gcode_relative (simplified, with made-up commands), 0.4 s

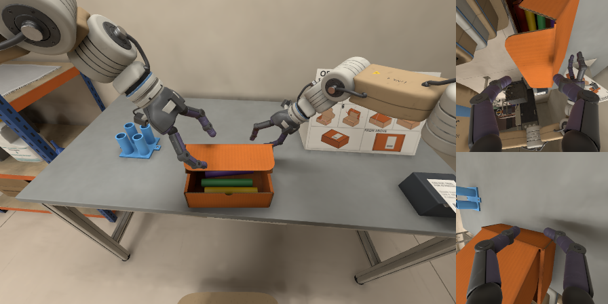R 579 -111 882, 19 55 -81, -1 -83 -56, 40, tips 0 -29 146, 0 28 146. L 405 47 1021, 1 -56 -83, 98 -17 13, 73, tips 0 45 146, 0 -44 146. Base. Head 0 45. Camera 111 0 1300, 70 0 -71, 0 -100 0

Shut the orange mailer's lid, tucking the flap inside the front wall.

T1 G91 G1 X-9.6 Y46.4 Z-22.4 A-7.3 B-2.3 C3.5 S40.3
T2 G91 G1 X24.3 Y-60.1 Z-10.3 A-0.2 B-0.7 C-1.0 S72.5
